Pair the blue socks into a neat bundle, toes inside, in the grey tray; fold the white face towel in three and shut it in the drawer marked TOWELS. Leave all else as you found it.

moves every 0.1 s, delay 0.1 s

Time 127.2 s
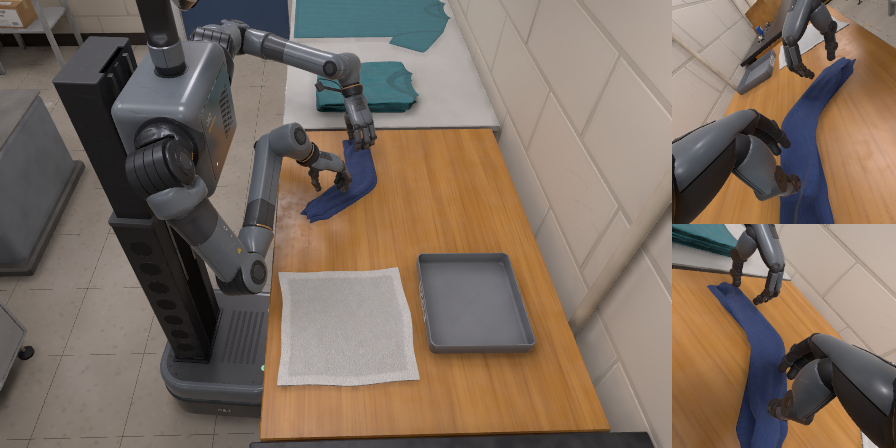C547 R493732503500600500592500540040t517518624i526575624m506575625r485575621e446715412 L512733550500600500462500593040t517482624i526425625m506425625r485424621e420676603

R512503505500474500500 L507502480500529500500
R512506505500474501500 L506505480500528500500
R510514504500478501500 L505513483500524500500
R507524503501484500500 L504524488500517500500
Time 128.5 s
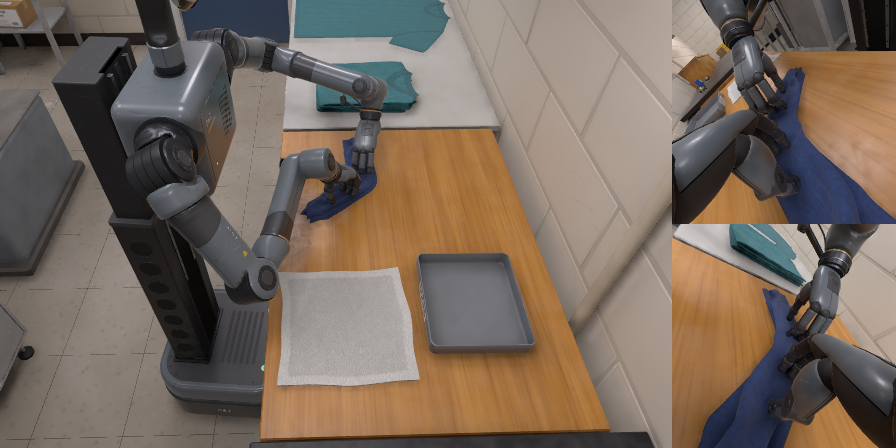C547 R499744507501600500561500580040t516518624i526575624m506575624r485575621e454709403 L516745539500600500517500599040t517482624i526425625m506425624r485424621e442685595

R503503503i500496500r500495500 L499503498t500495500i500505500m500505500r501506500
R503503503t500505500i500496500m500495500r500495500 L500503498t500495500i500505500m500505500r501506499
R503503503i500496500m500495500r500495500 L499503497t500495500i500505500m500505500r501506499
R503503503t500505500i500496500m500496500r500495500 L499503497t500495500i500505500m500505500r501506500
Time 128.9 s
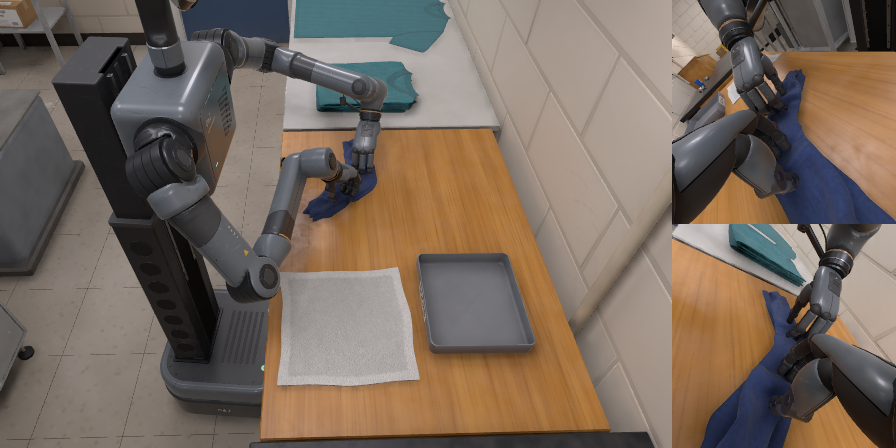C547 R500744508500600500561500580030t517523624i526570624m506569624r485569621e455709404 L515745538500600500517500599031t516478624i526431625m506431624r486432621e442686595

R503503503t500505500i500496500m500495500r500495500 L500503497t500495500i500505500m500505500r500504500
R503503503t500505500i500497501r500495500 L500503497t501494500i500505500m500505500r500505500
R503503503t500505500i500497501m500496501r500495500 L499502497t501494500i500505500m500505500r500505500
R503503502t500506499i500496500m500496500r500495500 L500502497t501493499i500505500m500505500r500505500
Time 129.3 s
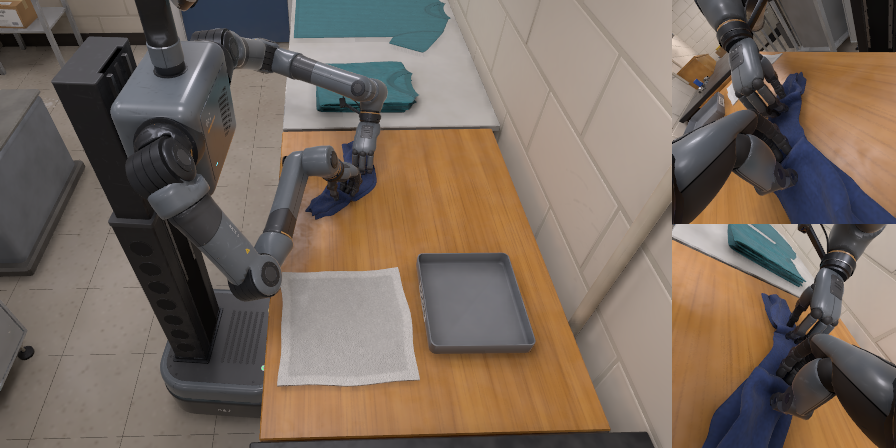C547 R501744509500600500560500580021t516527624i525564624m506563624r486563621e456709405 L515745536500600500517500599020t516473624i525437625m506437624r486439621e443686594

R503503502t500506500i500495500m500495500r500495500 L500503497t500493499i500505500m500505500r500505500
R503503503t500506500i500495500m500495500r500495500 L500503497i500505500m500505500r500505500
R503503502t501505500i500495500m500495500r500495500 L500502498t500495500i500505500m500505500r500505500
R502503501t501507499i500495500m500495500r500495500 Lt500495500i500505500m500505500r500505500
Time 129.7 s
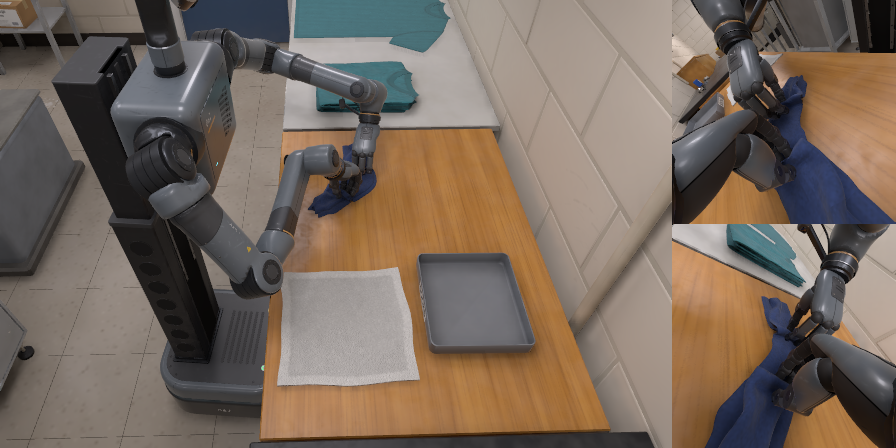C547 R502744510500600500560500580010t516532624i525558625m506557624r487557621e456709407 L515745535500600500517500599008t517467624i524443625m506443624r487445621e443686594

Rt501507499i500495500m500495500r500495500 Lt500494500i499505500m500505500r500505500
Rt501504500i499494500m500494500r500495500 L500503501t500497499i499506499m500506499r500505500
Rt501502499i499493499m500494499r500495500 Li499507499m500506500
Rt501506499i500496499m500498499 Lt501488497m500503499
